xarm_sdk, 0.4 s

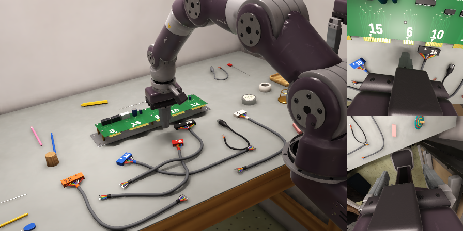R 336 -98 273, 0 0 -100, 0 -100 0, 94. L 586 311 45, 13 1 -99, 8 -100 0, 0. Base. Camera -337 560 585, 84 -25 -48, -32 -94 -7
right.set_servo_cartesian([335.9, -97.5, 272.8, 179.9, 0.1, 0.0])
right.set_gripper_position(850)
left.set_servo_cartesian([585.5, 310.8, 44.8, 179.9, -7.6, 4.5])
left.set_gripper_position(0)
base.move(0.0, 0.0, 0.0)

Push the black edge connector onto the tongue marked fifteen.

right.set_servo_cartesian([336.0, -97.6, 272.8, 180.0, 0.1, 0.0])
left.set_servo_cartesian([588.4, 300.7, 71.8, 179.9, -7.6, 4.5])
left.set_gripper_position(362)
base.move(0.1, 0.1, 0.0)
